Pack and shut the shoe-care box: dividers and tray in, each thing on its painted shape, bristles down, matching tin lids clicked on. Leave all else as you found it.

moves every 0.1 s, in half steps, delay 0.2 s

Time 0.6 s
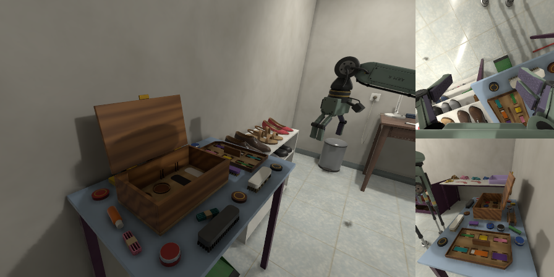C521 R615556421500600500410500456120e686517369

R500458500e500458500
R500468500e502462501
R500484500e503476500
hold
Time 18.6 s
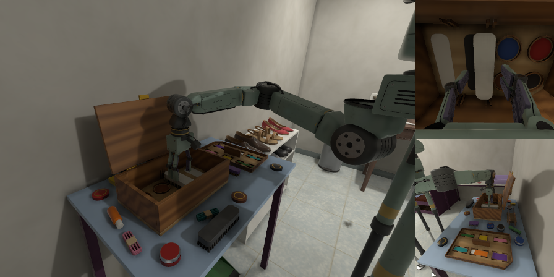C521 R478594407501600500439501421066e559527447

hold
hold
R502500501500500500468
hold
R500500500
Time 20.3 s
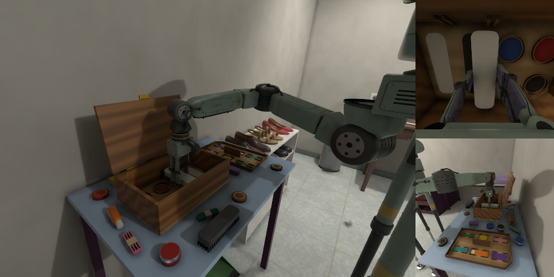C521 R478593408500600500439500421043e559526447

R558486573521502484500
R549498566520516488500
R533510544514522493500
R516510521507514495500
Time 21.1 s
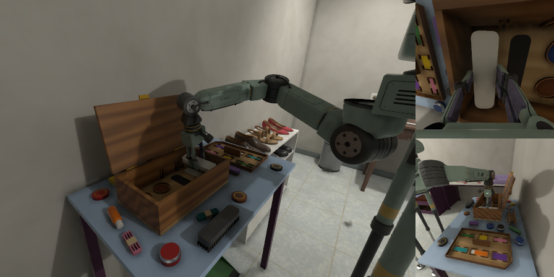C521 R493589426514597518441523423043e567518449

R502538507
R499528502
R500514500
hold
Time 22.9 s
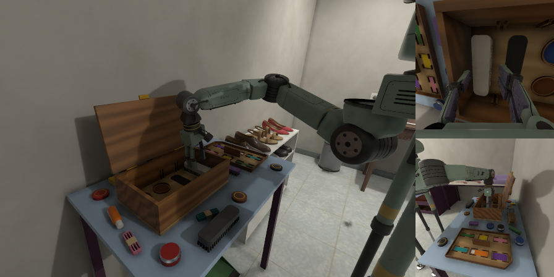C521 R493585423512598518445522419057e568515448

R529450393487430502500
R532472388487426500504
R535494382487424500500
R539508378489424498500e471514491
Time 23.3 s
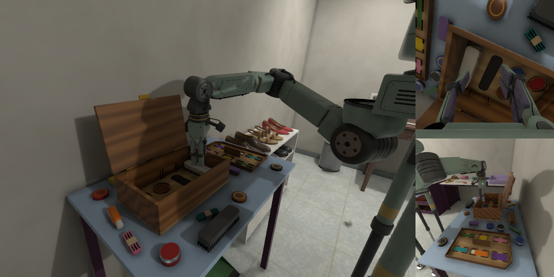C521 R497574406503599514481515403063e569512448

R540520382490424497500
R539528383490424497500
R534534395490432497500
R530536407491440495500
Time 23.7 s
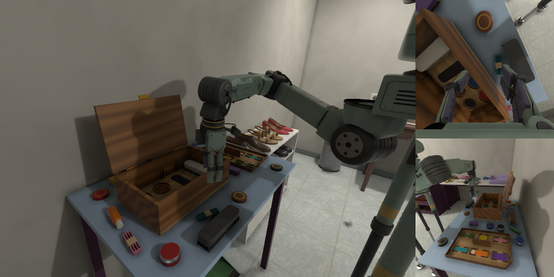C521 R506576377498600506543506410066e560517445

R522532432494458495500
R515526458495472496500
R507514480
R502504494
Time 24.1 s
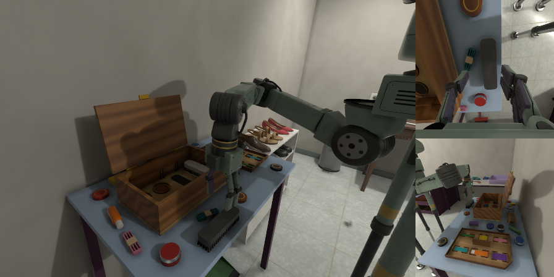C521 R512583359500600501575501434066e550523440

R500500500500500500500
hold
R500504500
R499522502
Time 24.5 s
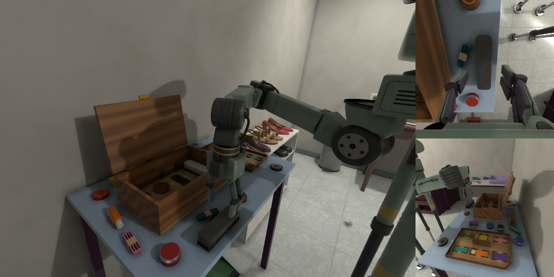C521 R513584358500600500577500437066e550523440

R496542502499498502500
R496556502
R499560502
R500550500
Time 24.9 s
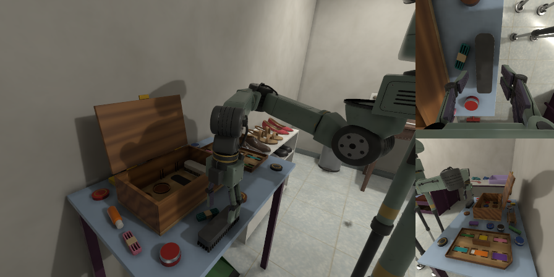C521 R512592358500600500578500437066e549528440

R500538500
R500520500
hold
R500500500
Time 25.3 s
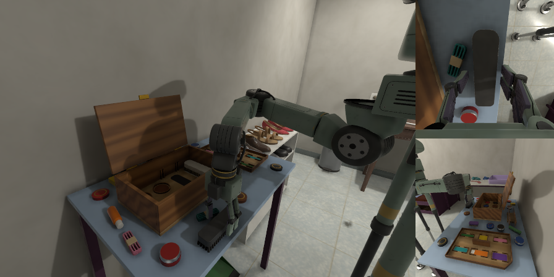C521 R512601358500600500578500437066e549532440

R500500500500500500468
hold
hold
hold
hold
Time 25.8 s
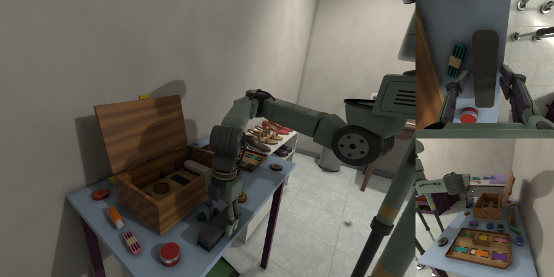C521 R512601358500600500578500437057e549532440

hold
hold
hold
hold
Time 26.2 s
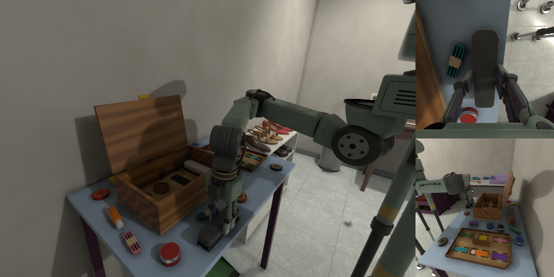C521 R512601358500600500578500437043e549532440

hold
R500480500
R499460502500502500500
R497450510500506500500
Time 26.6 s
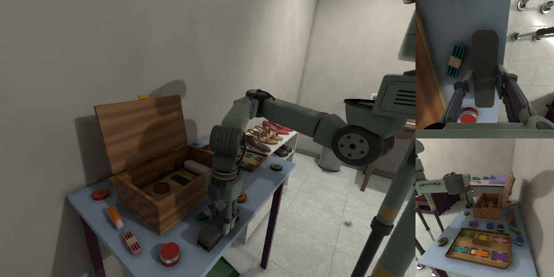C521 R512600358500600500578500437043e549532440

R492444522500514500500
R486428538497524500500
R480414551496530502500
R474412562499538502500
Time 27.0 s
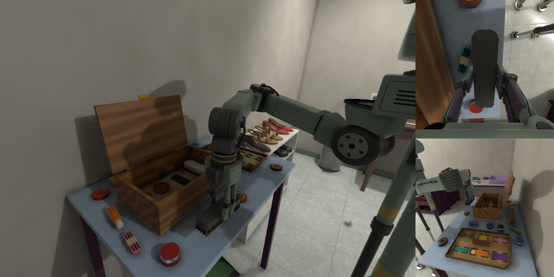C521 R510586363499600499571500429043e554525443

R464422569500544500500
R452448580501550498500
R442474590504556495500
R433490593504558495500
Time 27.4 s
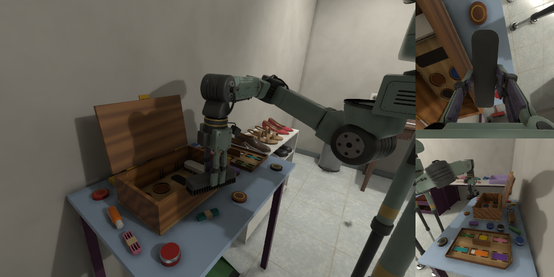C521 R503570378499600498544499410043e563518447

R429496595503560497500
R431504593501562498500
R436514590501562498500
R452534575503560500500
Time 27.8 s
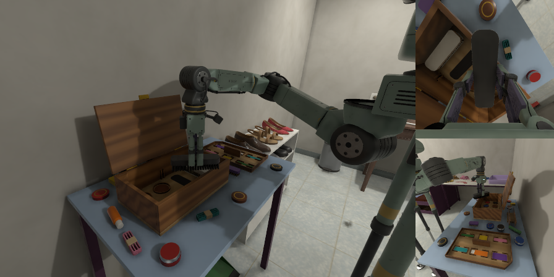C521 R488568398502600499501499400043e563516446

R473554556503558503500e503510505
R492572538502556504500
R506578524502552504500
R509566511502538501500
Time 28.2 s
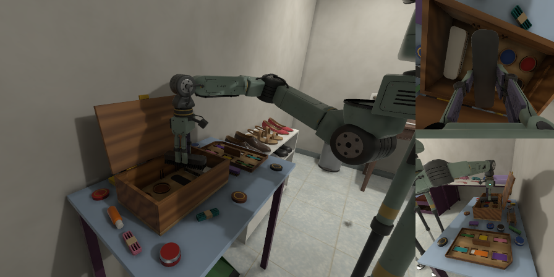C521 R481579411501600499457500410043e564519448

R508546507500526500500
R503524503
hold
R498500499502500501500
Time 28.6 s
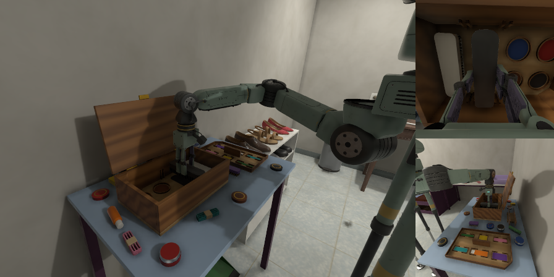C521 R483590413500600499439500421043e565523449

hold
R501498498500500500500
R501502498
R500518500498500499500
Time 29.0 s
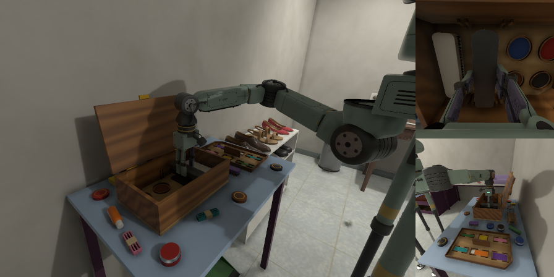C521 R483590413500600500439500421043e565523449

R500534500
R500536500500502497500
R500528500
R500514500500500500500
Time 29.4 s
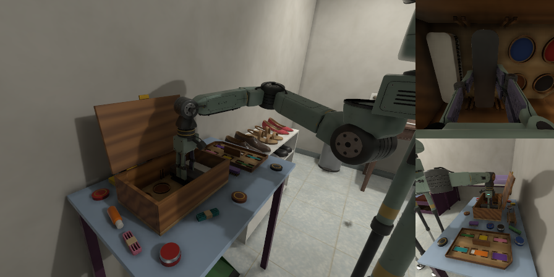C521 R483596413501600499438500421043e564526450

hold
R500502500
hold
R500502500500500500510
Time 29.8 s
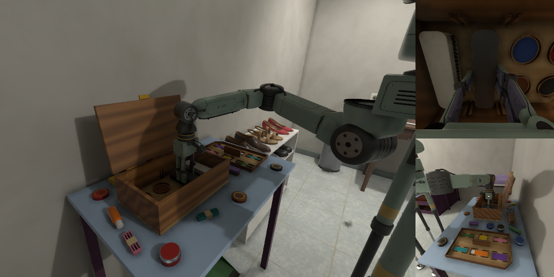C521 R483597413501600499438500421043e564527450

R500502500498500499506
hold
hold
hold
hold
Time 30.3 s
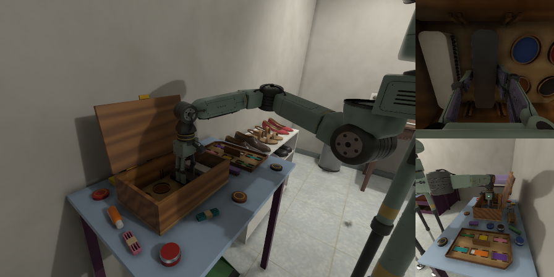C521 R483598413501600499438500421049e564527450

R500466500500500500510
R503432503500502500500
R519428508500510500500
R541448514501522498500
R569450524500536497500
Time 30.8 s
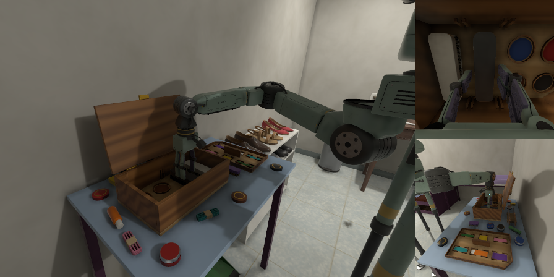C521 R483590413501600499438500422057e565523449

R589446531498546496504
R604452536498552496500
R611466540498556496507e614494524
R617484545497558497500e626510521
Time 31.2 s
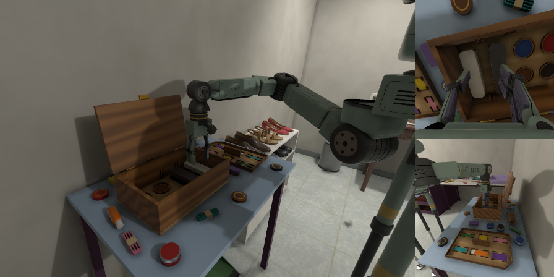C521 R497578418502600498420501439063e579515453

R616498549496556499508e634508509
R614508548496554499500
R616514546496554499506
R616520546496556499500
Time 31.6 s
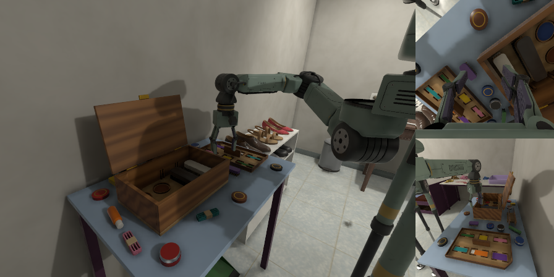C521 R521574428501600496403500477073e607514457

R617522548496556499500
R614524548496554499500
R614524548497554500500
R613526547498554499500
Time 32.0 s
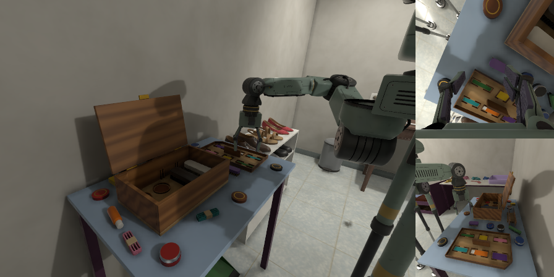C521 R546578437498600493402500518079e637517451

R613526547497554500500
R601526542497548500500e586510427
R588526536498542499500
R566526527500532500500
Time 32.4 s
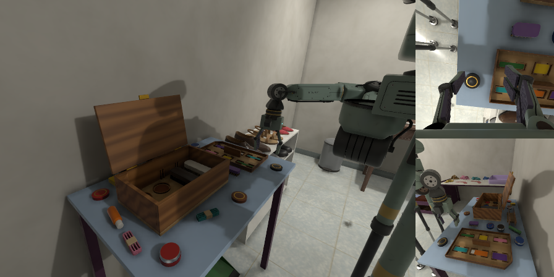C521 R574584449493599492420499560079e668522432

R543524518500522500500
R519514508
R506504502
R500500500501500498500
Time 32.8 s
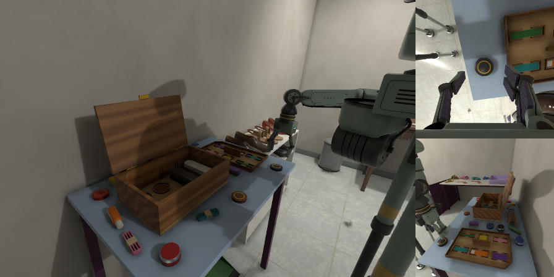C521 R586589454491599493434500575079e675524425

hold
R500504500
R498522499
R497544497
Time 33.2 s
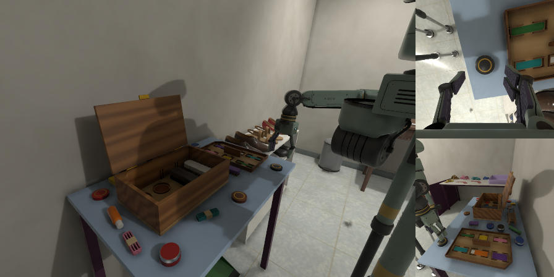C521 R587589454492599493435500576079e675524424

R494556498
R494558498
R497550497
R497538497
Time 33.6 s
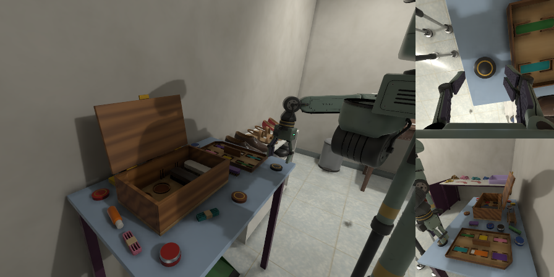C521 R586597454492599493435500576079e675527426

R498520499
hold
hold
R500498500500500500468
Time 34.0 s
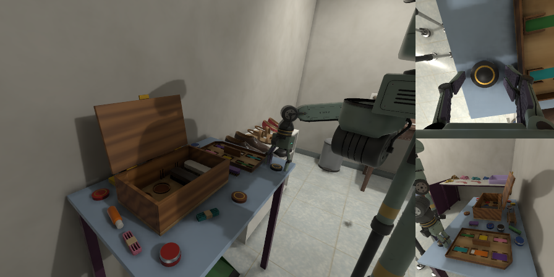C521 R585606453492599493435500576079e674531427

hold
R500500500
hold
hold
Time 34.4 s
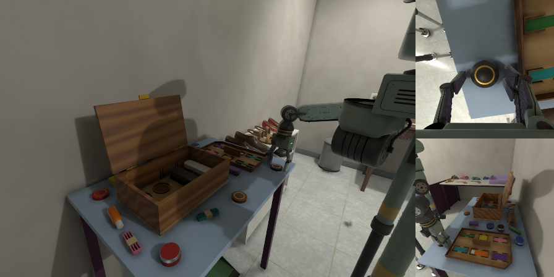C521 R585606453492599493435500576069e674531427

hold
hold
hold
hold
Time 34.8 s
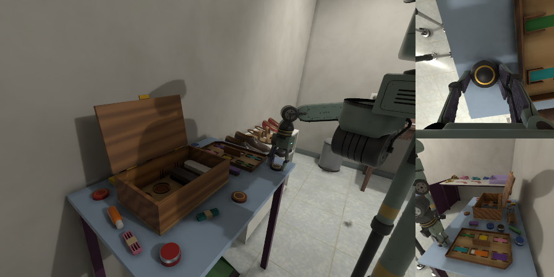C521 R585606453492599493435500576056e674531427

hold
R500480500
R499462502
R482460508500496500500
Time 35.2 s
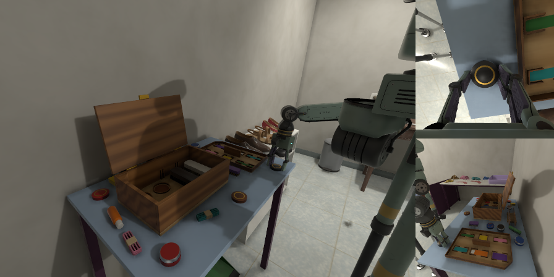C521 R585605453492599493435500576056e674531427

R459466515500492500500
R429468521500488500500
R408468527500486500500
R395474531500484500500
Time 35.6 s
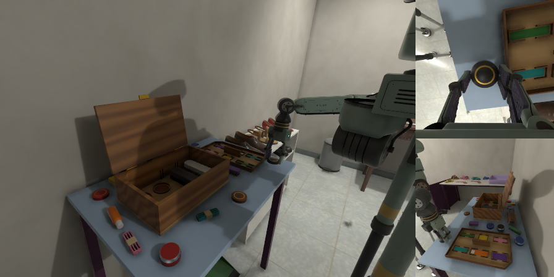C521 R579597456492599493432500573056e671527430

R393480532502482501500
R390484533502480501500
R389486534502480501500
R388490536502482501500
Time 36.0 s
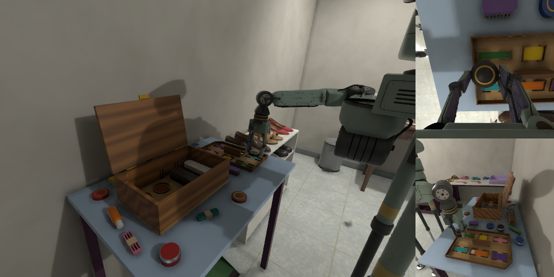C521 R557591462494599492423500564056e651525446

R389492537502482501500
R389494537502482501500
R391494538502482501500
R391496538502482501500
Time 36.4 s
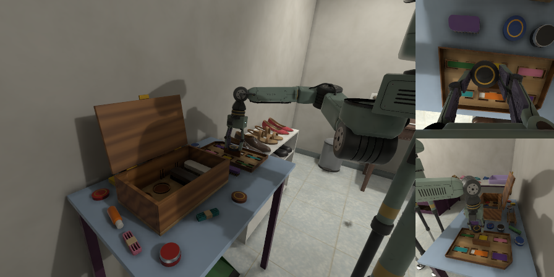C521 R532589470495599491415501552056e627526457

R392496537502482501500
R403500533502484501500
R420504529502486501500
R439510522502490501500
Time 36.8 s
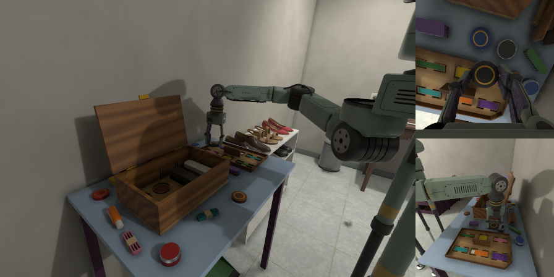C521 R506588478497599489408501539056e595528459

R459512515504494501500
R478508510
hold
R502502501
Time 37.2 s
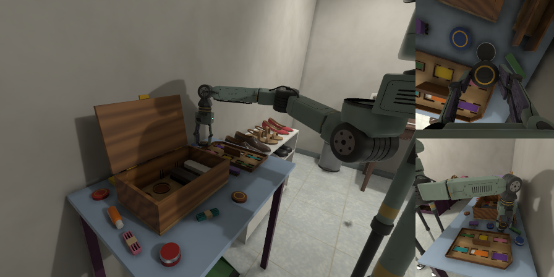C521 R496589482497599490406501534056e583530458

hold
hold
hold
R496510486
R491520471497498500500
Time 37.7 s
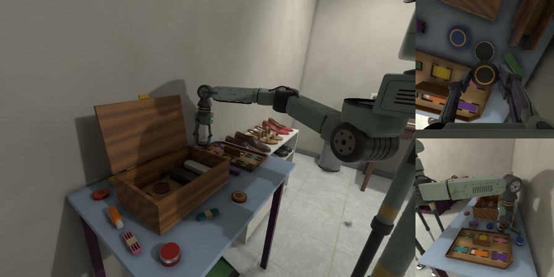C521 R496590482497600491406500534056e583530458

R487528460
R485532459
R489532470
R496530483
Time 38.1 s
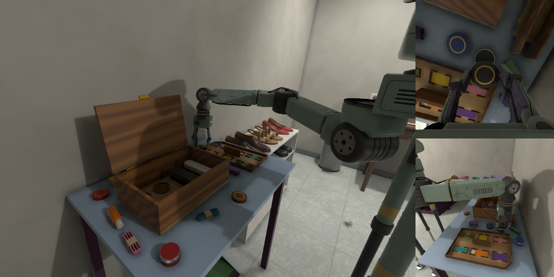C521 R494593476497599490406500533056e583532458

R498528493
R500528497
R498530499
R500534500
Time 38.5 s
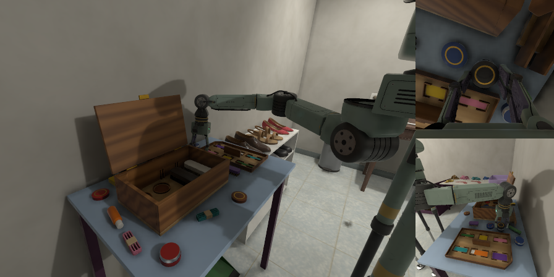C521 R493600472497599489406501533056e583535458

R500528500
R500520500
R500492500
R502464504
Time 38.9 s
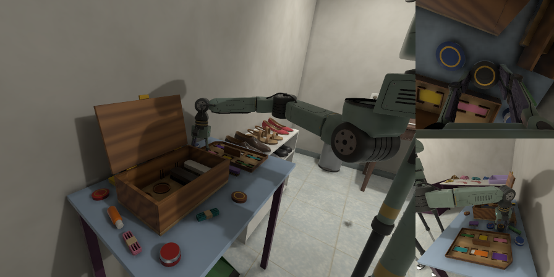C521 R493604472496599489406500533056e583537458

R506448518
R511450533
R514466539
R513478534
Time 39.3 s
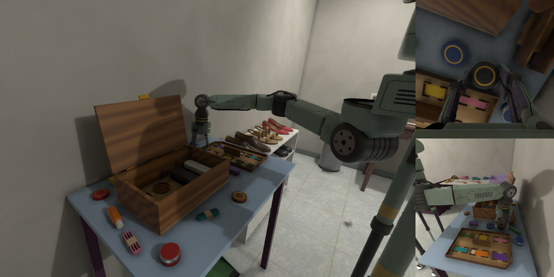C521 R493598473497599490406500533055e583534458

R507488519
hold
hold
hold
